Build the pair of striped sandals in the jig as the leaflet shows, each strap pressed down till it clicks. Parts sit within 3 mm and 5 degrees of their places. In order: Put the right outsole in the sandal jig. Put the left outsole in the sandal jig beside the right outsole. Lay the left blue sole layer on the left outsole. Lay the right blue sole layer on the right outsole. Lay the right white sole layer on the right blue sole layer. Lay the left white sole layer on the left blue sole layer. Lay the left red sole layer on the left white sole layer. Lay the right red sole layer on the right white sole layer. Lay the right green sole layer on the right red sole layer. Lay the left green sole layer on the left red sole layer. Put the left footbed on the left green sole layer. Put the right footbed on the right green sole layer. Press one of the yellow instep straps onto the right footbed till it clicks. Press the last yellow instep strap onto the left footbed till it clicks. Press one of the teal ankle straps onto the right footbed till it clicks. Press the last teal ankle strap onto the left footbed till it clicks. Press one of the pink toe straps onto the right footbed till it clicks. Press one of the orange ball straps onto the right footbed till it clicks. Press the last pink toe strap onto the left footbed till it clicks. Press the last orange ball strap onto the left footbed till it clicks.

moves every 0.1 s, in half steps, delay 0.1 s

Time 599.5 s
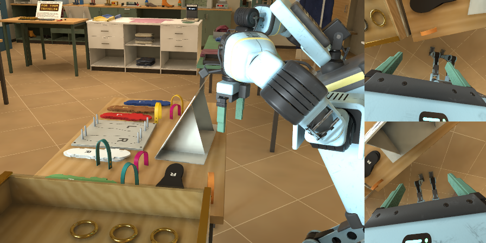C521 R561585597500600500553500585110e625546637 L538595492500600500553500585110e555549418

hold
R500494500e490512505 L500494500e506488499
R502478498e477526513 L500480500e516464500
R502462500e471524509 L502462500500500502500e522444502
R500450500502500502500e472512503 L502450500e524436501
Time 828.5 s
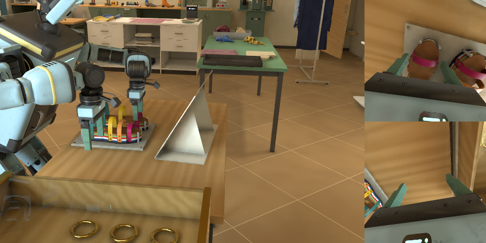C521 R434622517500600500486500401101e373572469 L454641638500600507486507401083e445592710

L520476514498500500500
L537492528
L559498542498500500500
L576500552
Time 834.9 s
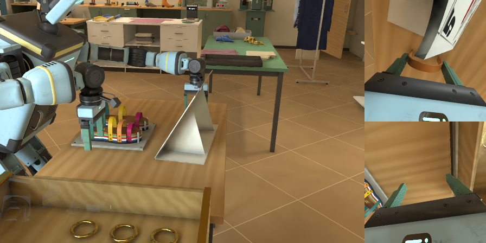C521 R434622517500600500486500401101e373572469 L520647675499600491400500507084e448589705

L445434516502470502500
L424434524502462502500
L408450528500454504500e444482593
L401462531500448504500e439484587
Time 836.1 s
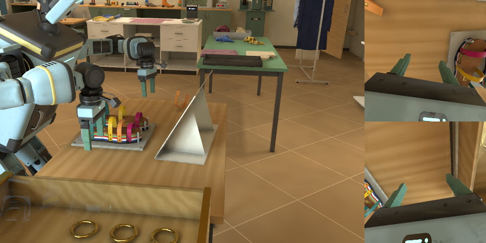C521 R434622517500600500486500401101e373571469 L461630681505600496462498408073e415582746

hold
L500500500500500500500
hold
hold
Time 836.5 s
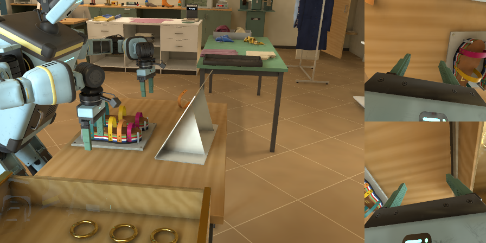C521 R434622517500600500486500401101e373571469 L461630681505600496463498407073e415582746

hold
hold
hold
hold
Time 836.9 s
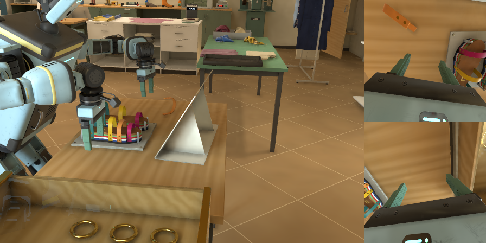C521 R434622517500600500486500401101e373571469 L461630681505600496463498407073e414582746

hold
hold
hold
hold
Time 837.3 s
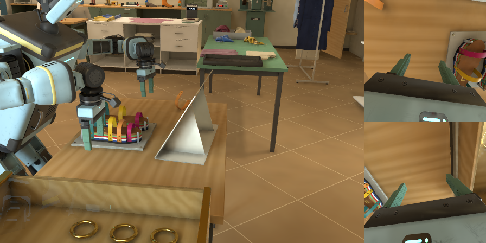C521 R434622517500600500486500401101e373571469 L461630681505600496463498407073e414582746

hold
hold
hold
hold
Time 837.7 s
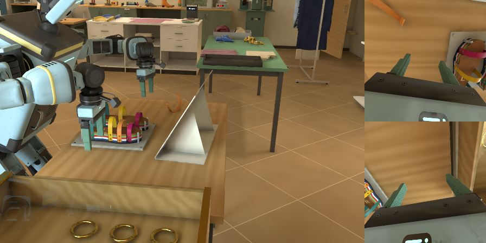C521 R434622517500600500486500401101e373571469 L461630681505600496463498407073e414582746

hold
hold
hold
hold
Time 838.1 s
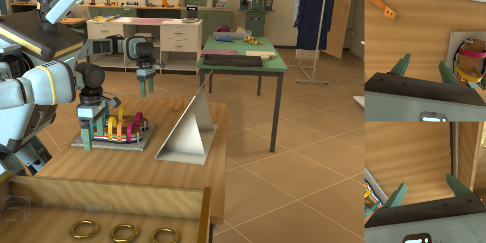C521 R434622517500600500486500401101e373571469 L461630681505600496463498407073e415582746

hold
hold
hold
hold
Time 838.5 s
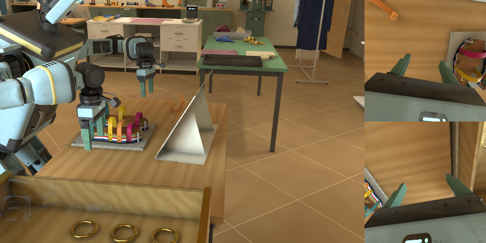C521 R434622517500600500486500401101e373571469 L461630681505600496463498407073e415582746

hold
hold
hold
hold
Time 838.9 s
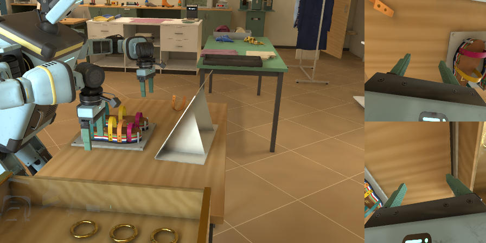C521 R434622517500600500486500401101e373571469 L461630681505600496463498407073e415582746

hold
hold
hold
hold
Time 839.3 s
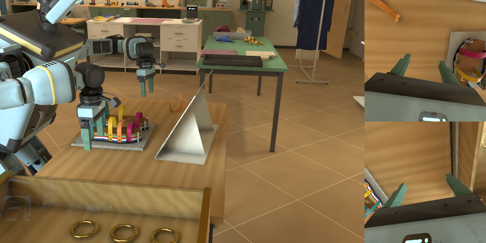C521 R434622517500600500486500401101e373571469 L461630681505600496463498407073e415582746

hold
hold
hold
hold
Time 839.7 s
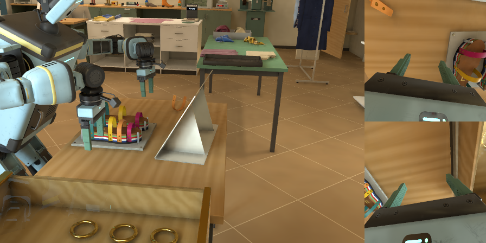C521 R434622517500600500486500401101e373571469 L461630681505600496463498407073e414582746

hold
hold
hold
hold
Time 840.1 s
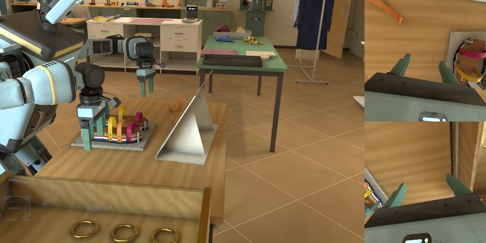C521 R434622517500600500486500401101e373571469 L461630681505600496463498407073e414582746

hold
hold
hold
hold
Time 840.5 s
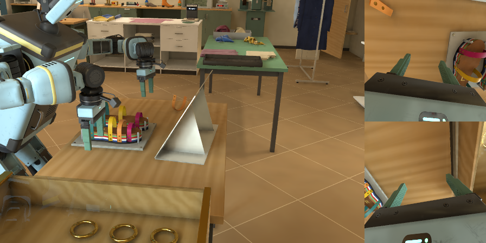C521 R434622517500600500486500401101e373571469 L461630681505600496463498407073e414582746

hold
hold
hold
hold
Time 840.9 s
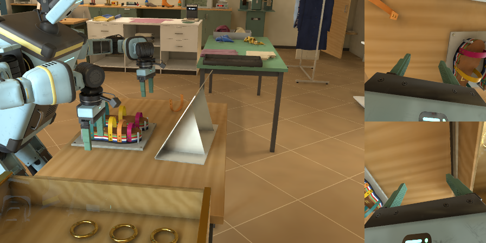C521 R434622517500600500486500401101e373571469 L461630681505600496463498407073e415582746

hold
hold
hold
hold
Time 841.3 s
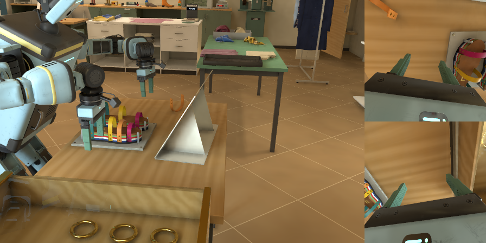C521 R434622517500600500486500401101e373571469 L461630681505600496463498407073e415582746

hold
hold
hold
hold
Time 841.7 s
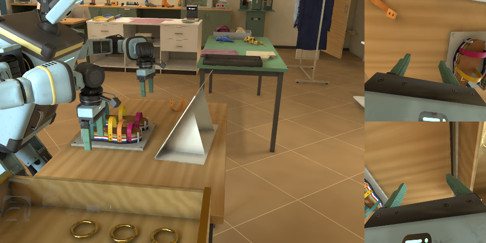C521 R434622517500600500486500401101e373571469 L461630681505600496463498407073e415582746

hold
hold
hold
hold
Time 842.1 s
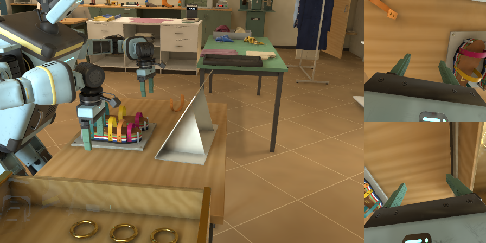C521 R434622517500600500486500401101e373571469 L461630681505600496463498407073e415582746

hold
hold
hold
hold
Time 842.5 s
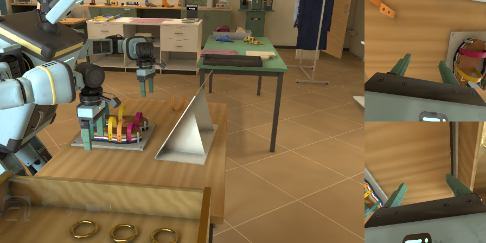C521 R434622517500600500486500401101e373571469 L461630681505600496463498407073e415582746

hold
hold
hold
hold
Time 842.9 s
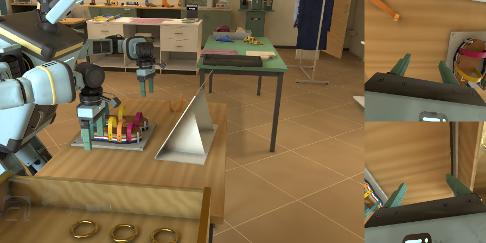C521 R434622517500600500486500401101e373571469 L461630681505600496463498407073e415582746

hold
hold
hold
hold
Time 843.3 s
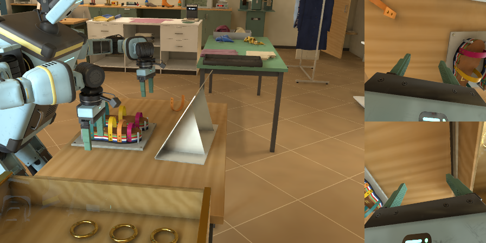C521 R434622517500600500486500401101e373571469 L461630681505600496463498407073e415582746

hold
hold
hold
L509500505500498500534
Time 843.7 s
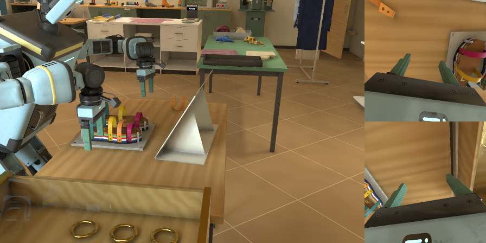C521 R434622517500600500486500401101e373571469 L461630681505600496463498407073e415582746

L521500512500496502500
L549500529500490502500
L578500548502484504500
L599502562502480504500
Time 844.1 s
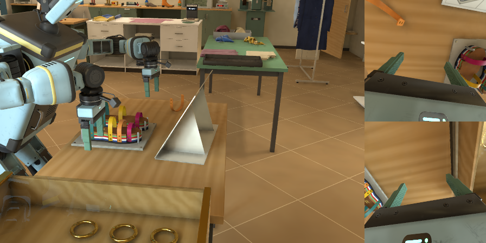C521 R434622517500600500486500401101e373571469 L469630686504600497468498405107e416582746

L608502567502478504500
L597502560504480504500
L575506546504484502500
L545512527502490500500
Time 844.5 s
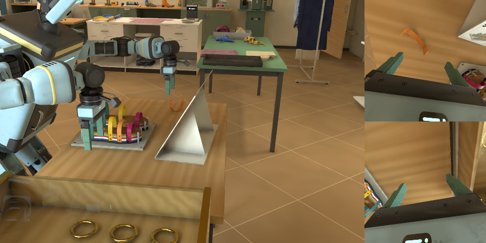C521 R434622517500600500486500401101e373571469 L491630699500600499483499401107e423583740

L519516512502496500500
L506514503
L502508500
L500504500
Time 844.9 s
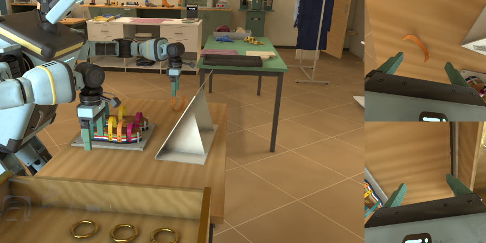C521 R434622517500600500486500401101e373571469 L495633701500600500486500401107e427584737

Le498492502
hold
hold
hold
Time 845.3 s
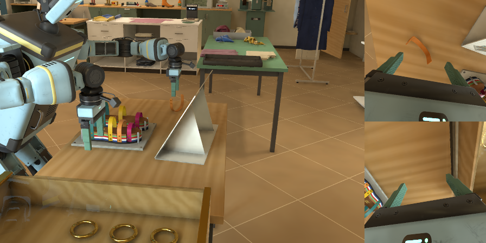C521 R434622517500600500486500401101e373571469 L495634701500600500486500401107e426583737

hold
L500500500500498500500
hold
hold
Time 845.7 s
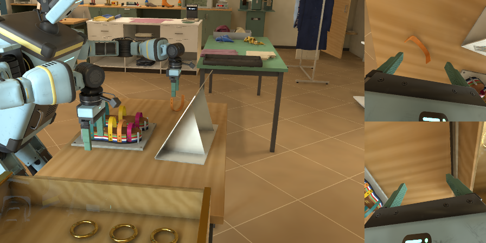C521 R434622517500600500486500401101e373571469 L495634701500600500487500401107e426583737

hold
hold
hold
hold
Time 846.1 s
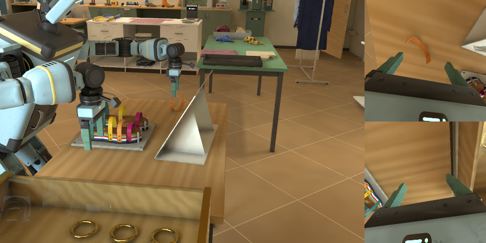C521 R434622517500600500486500401101e373571469 L495634701500600500487500401107e426583737

hold
hold
hold
hold
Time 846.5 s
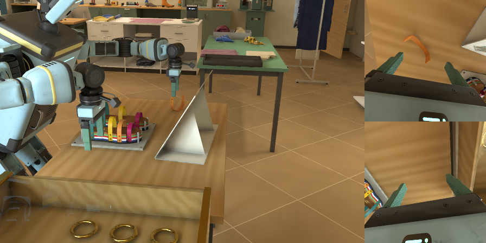C521 R434622517500600500486500401101e373571469 L495634701500600500487500401107e426583737

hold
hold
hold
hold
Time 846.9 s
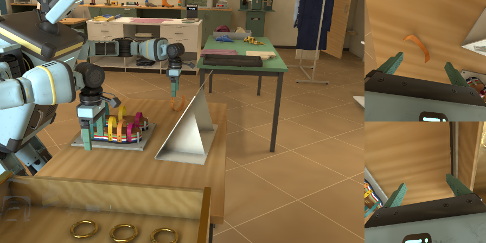C521 R434622517500600500486500401101e373571469 L495634701500600500487500401107e426583737

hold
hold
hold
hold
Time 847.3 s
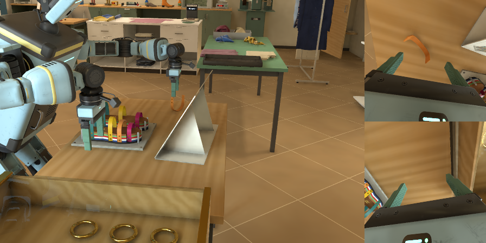C521 R434622517500600500486500401101e373571469 L495634701500600500487500401107e426583737

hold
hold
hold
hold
